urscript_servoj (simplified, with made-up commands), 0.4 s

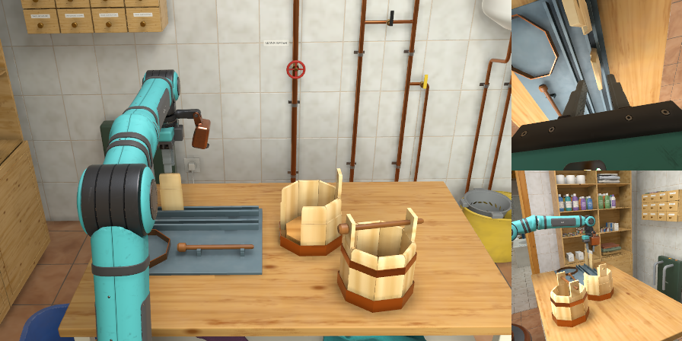R joints -6 16 77 0 87 92, 818 77 167, 0 0 -100, 100 6 0, 35. Camera -487 -275 829, 89 8 -46, 8 -100 -2
servoj([-0.1009, 0.2797, 1.3449, 0.0006, 1.5166, 1.6080])
rq_move(175)

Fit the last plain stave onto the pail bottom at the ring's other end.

servoj([-0.1015, 0.2789, 1.3600, 0.0003, 1.4985, 1.6085])
